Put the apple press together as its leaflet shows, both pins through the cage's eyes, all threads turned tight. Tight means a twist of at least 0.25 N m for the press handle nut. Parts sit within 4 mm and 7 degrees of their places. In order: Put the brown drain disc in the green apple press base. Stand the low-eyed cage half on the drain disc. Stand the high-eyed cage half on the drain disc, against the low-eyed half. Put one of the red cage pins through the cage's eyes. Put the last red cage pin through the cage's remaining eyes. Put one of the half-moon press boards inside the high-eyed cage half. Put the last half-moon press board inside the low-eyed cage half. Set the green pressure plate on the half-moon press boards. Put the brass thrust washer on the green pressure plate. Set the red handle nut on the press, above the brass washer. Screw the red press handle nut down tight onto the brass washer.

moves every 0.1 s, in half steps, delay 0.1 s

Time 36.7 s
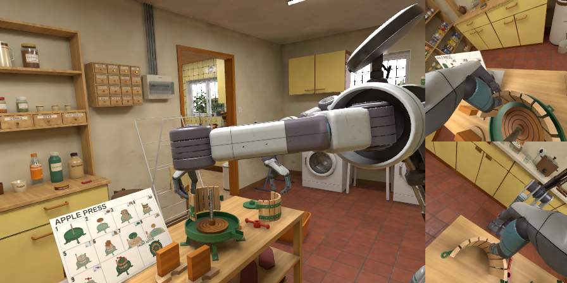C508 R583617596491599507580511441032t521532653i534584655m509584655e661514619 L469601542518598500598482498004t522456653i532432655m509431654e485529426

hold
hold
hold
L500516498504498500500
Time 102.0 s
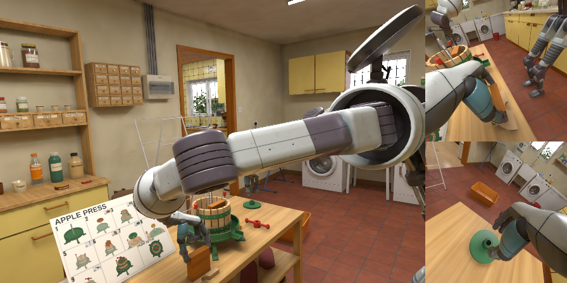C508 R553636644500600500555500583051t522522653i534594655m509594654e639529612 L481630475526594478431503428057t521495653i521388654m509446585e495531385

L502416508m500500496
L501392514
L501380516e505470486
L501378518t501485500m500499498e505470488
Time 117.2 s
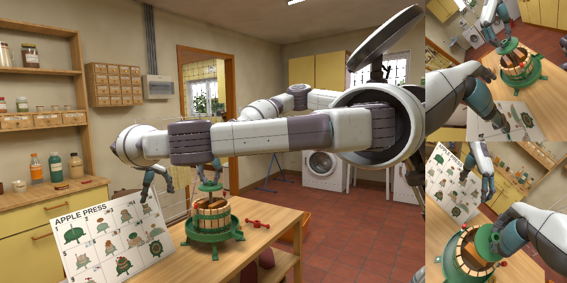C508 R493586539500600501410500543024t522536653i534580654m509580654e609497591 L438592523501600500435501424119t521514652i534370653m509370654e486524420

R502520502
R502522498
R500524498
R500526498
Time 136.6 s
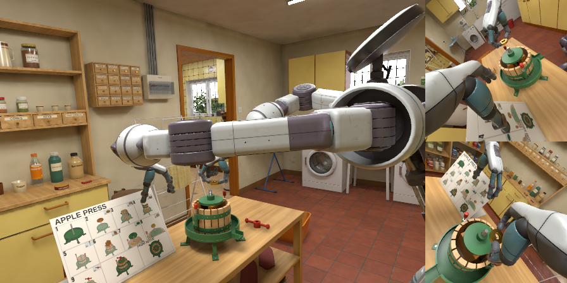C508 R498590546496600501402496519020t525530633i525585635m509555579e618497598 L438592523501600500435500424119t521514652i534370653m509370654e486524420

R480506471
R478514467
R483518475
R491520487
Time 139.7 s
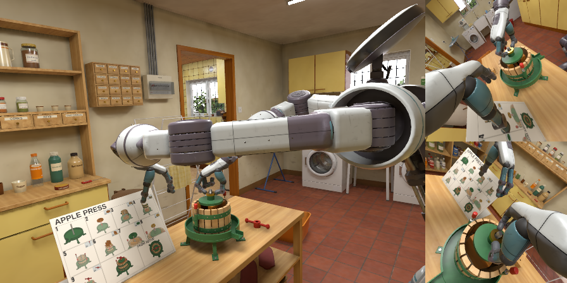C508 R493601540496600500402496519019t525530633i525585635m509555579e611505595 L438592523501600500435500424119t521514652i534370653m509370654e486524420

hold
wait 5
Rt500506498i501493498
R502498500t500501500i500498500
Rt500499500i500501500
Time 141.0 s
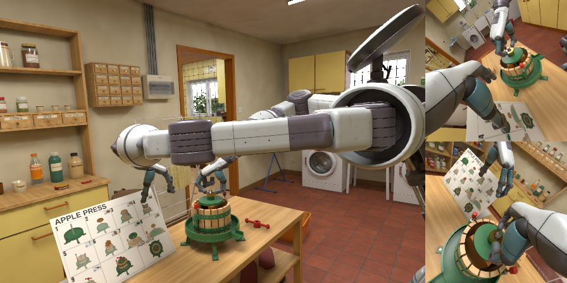C508 R493599540496600500402496519021t524529633i525586635m509555579e611504595 L438592523501600500435500424119t521514652i534370653m509370654e486524420

R500450498t500494501i499506501m500500507
R500468500i499505501m500500507
Rt500498501m500500507
Rm500499506
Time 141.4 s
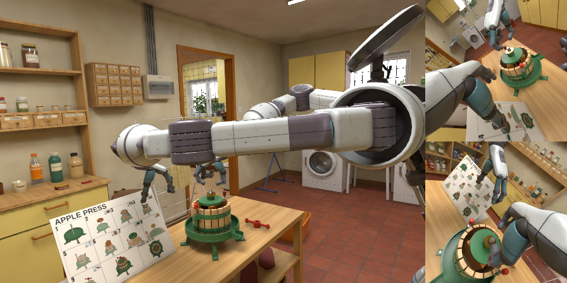C508 R493589540496600501402496519030t523523634i524592636m509555586e613497595 L438592523501600500435500424119t521514652i534370653m509370654e486524420

Rm500500505
hold
hold
hold
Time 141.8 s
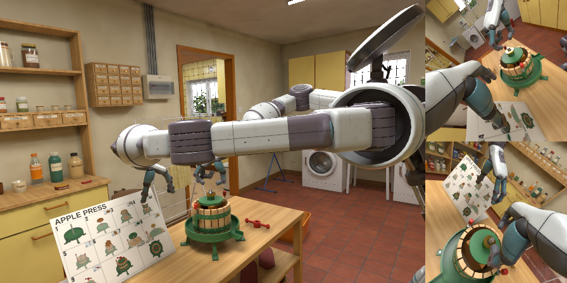C508 R493590540496600501402496519031t524523635i524593636m509555593e613497595 L438592523501600500434500424119t521514652i534370653m509370654e486524420

hold
hold
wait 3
R511500523 Lt500495501i500503501m500502500
R521500549 L504498502t500492501i500508501m500505500
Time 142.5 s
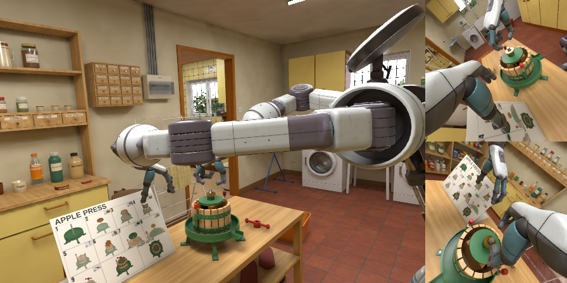C508 R493590540496600501402496519031t524523635i524593636m509555593e613497595 L438592523501600500435500424119t521514652i534370653m509370654e486524420

R534500578498500498500 L521490511t500489501i500511501m500508500
R543500596 L543478522t500489500i500511500m500510500
R548498609e574490542 L570466532t500489500i500510500m500511500
R552500613500500498500 L592462541t500490500i500510500m500511500e503480478
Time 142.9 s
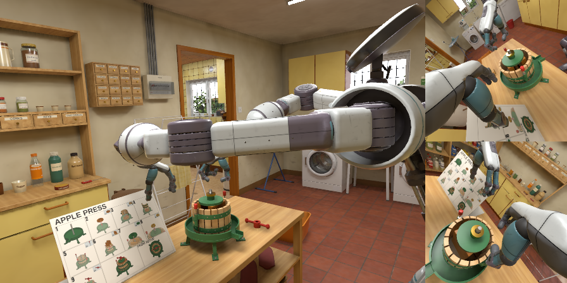C508 R500590555497600500402497519031t524523635i524593636m509555593e623497602 L442590525501600500435500424101t522501653i534382655m509378654e486524418

R550500613 L604464546500500500500t500490500i500510500m500511500e503478484
R550500613500500498500 L608470548t500489500i500511500m500511500e500482494
R550502615498500496500 L611482550t500489500i500511500m500511500e500490500
R548500615 L611486552t500496500i500505500m500510500e500492506
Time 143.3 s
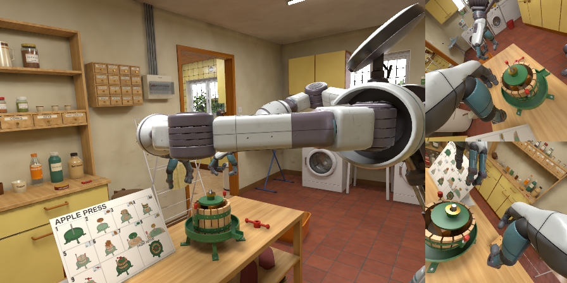C508 R511590579498600500402498519031t524523635i524593636m509555593e640495610 L463583534500600500435499424074t522489653i534395655m509392654e486519415

R544498607 L613490554t500498500i500504500m500505500e499492512
R541502592500500498500 L613498552t500502500i500501500m500499500e497494522
R530500572 L613500552t500494500i500504500m500502500e496494528
R519500547 L613500552t499500500i500501500m500501500e496494534
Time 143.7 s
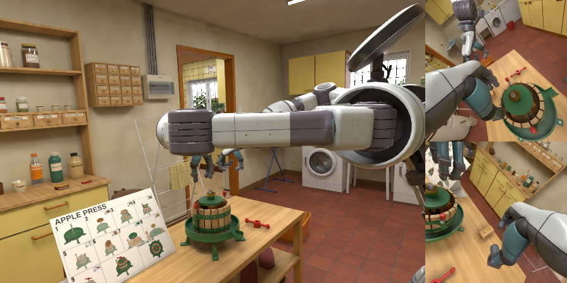C508 R521590601499600499402500519031t524523635i524593636m509555593e653496614 L488581545500600499435499424062t522484653i534402655m509400654e486517418

R509498525 L611502550t500498500i500501500m500501500e498492540
L611512550i500499500m500501500e497494546
L607528550e499500554
L602552546500498498500e499512558
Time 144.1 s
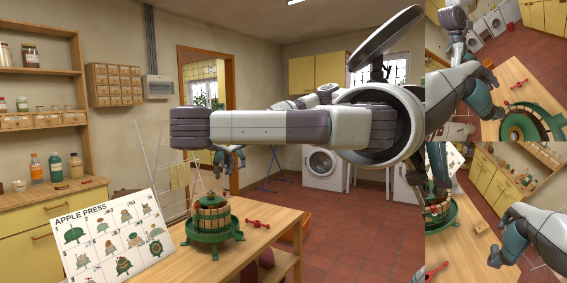C508 R523589608500600499402500519031t524523635i524593636m509555593e657497616 L512581556500600500435499424059t521482653i533403655m509401654e485515427

L588568543e501520556
L576590534e501530552
L561604527e503538550
L551612523e505546548
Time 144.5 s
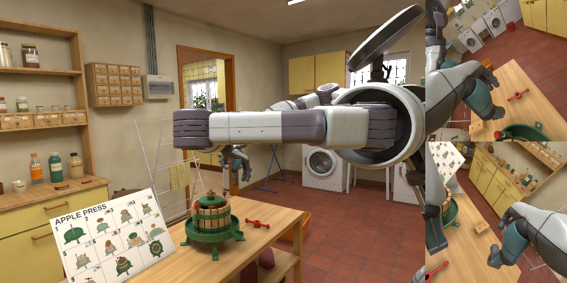C508 R523590608500600499402500519031t524523635i524593636m509555593e657497615 L532596565500600499435499424058t521481653i534403655m509402654e485519440

L547614523502500500500e507550548
L545614521e509550549
L543610518e511552547
L537598518e514548543
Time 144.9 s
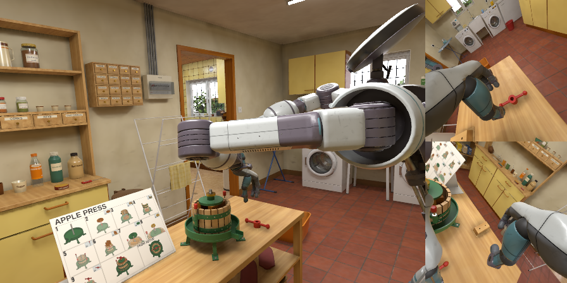C508 R523590608500600499402500519031t524523635i524593636m509555593e657497615 L543620570501600499435500424058t521481653i534403655m509402654e487529451

L523578511e510538531
L510554505
L504526500
R500498500 L500508500
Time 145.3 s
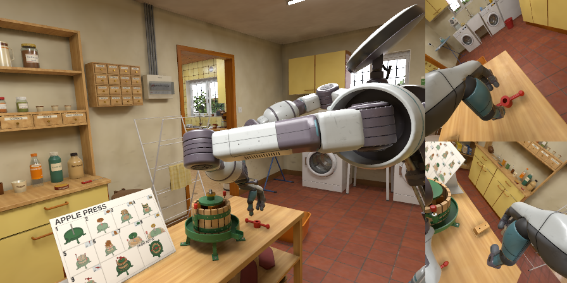C508 R523590608500600499402500519031t524523635i524593636m509555593e657497616 L549636572501600499435500424058t521481653i534403655m509402654e489537459

hold
hold
L498500500
hold
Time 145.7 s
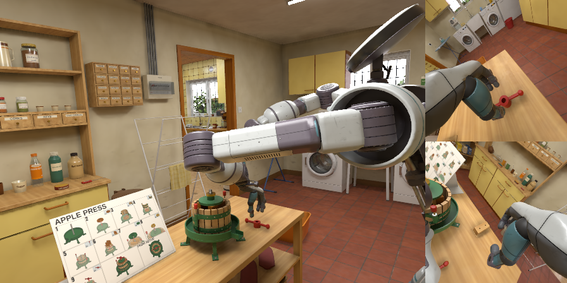C508 R523590608500600499402500519031t524523635i524593636m509555593e657497616 L549637572500600500435500424058t521481653i534403655m509402654e489538459

hold
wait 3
L498500502
hold
L500500500
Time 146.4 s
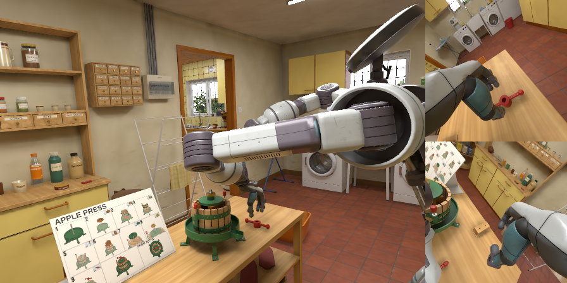C508 R523590608500600499402500519031t524523635i524593636m509555593e657497616 L548637572500600500435500424058t521481653i534403655m509402654e489538459

hold
L502510500t500497500i500503500m500503500
L502530502500502500500t500495500i500505500m500504500
L504548502i500505500m500504500
L504556502500502502500t500496500i500505500m500504500e509526515
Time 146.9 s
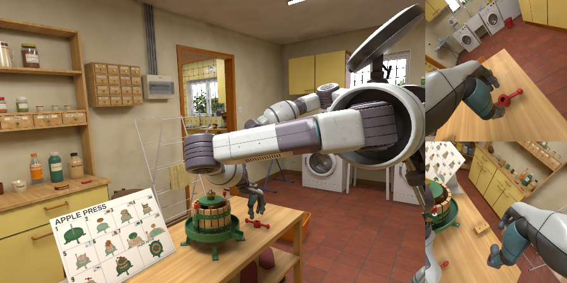C508 R523590608500600499402500519031t524523635i524593636m509555593e657497616 L549641573500600500435500424052t522478653i533406655m509405654e490540459

L502552502t500496500i500505500m500504500e509522515
L502542500i500505500m500504500e508520508
L500528498t500496500i500505500m500504500e504516502
L500510500t500496500i500505500m500504500e500506500
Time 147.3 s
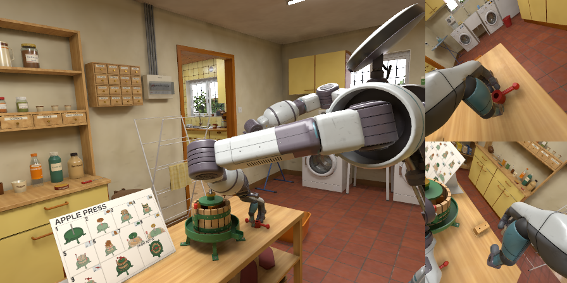C508 R523590608500600499402500519031t524523635i524593636m509555593e657497615 L549652573500600500434499425042t522474653i533412655m509410654e492545462

Lt500496500i500505500m500504500
Lt500496500i500505500m500504500
Lt499496500i500500499m500504501
Lt499496500i500498500m500504501
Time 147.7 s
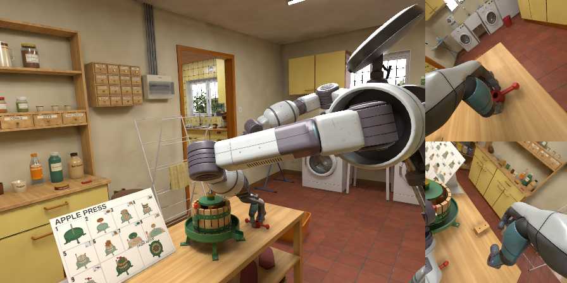C508 R523590608500600499402500519031t524523635i524593636m509555593e657497616 L549652573499600500434500425033t522470653i534417655m509415654e492546462

Lt500501500i500498500m500505500
Lt500501500m500506500
Lt501490498i499504499m500505498
Lt501481495i499508498m500506497
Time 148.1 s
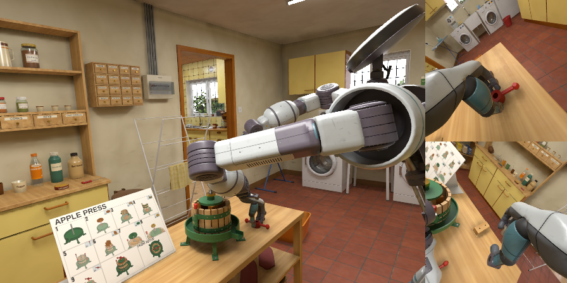C508 R523590608500600499402500519031t524523635i524593636m509555593e657497616 L549652573499600500434500425032t521470654i534415655m509420655e492546462

hold
Lt501482495i499508498m500507497
Lt502480495i499510498m499510497
Lt502477493i499512497m499511495
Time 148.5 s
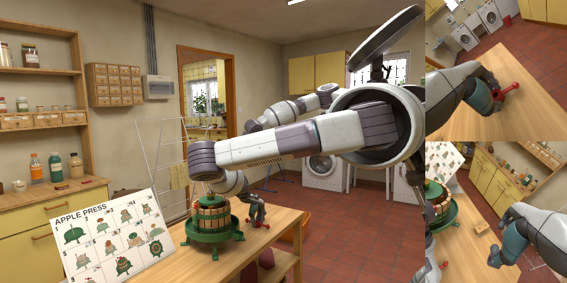C508 R523590608500600499402500519031t524523635i524593636m509555593e657497616 L549652573499600500434500425027t521465653i533417654m509420654e492546462

Lm499511496
Lt502476493i498512497
hold
hold
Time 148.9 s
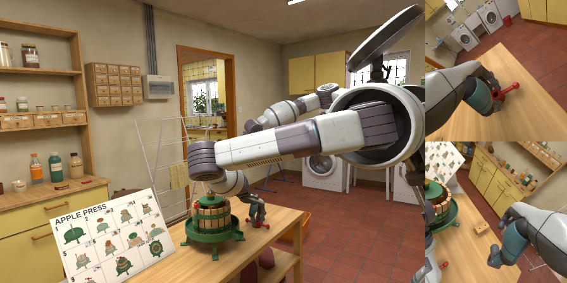C508 R523590608500600499402500519031t524523635i524593636m509555593e657497616 L549652573500600500434500425025t522465653i534417654m508421654e492546462

L500476498
L498450498500498500500
L486418495500490500500t502476492i498514496m500511496e485446475
L477400487500482500500t502472491i498516495m500512495e480430463
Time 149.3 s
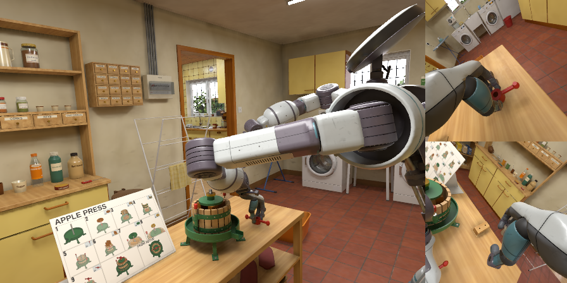C508 R523590608500600499402500519031t524523635i524593636m509555593e657497616 L549645573499600500435500424025t522464653i534416655m508421654e491544461

L471386482500478500500t503469489i498518495m500514494e481426451
L469386480500476498500t503468488i498519494e483430445
L467380484500476498500m500515494e487432445
L467386480500474500500e491440445
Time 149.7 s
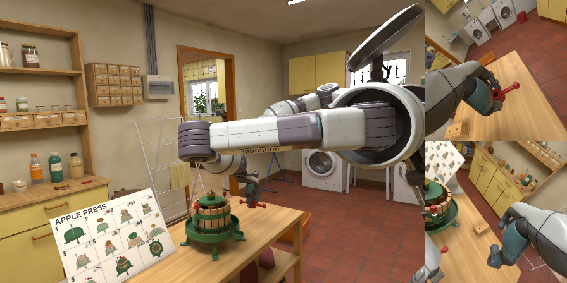C508 R523590608500600499402500519031t524523635i524593636m509555593e657497615 L542621569500600501449500414024t521464653i534417654m508421654e487529451

L465386480500472500500e493442442
L461386478500470500500e497444444
L452396471498464500500e498450434
L438408465498454500500e502460432
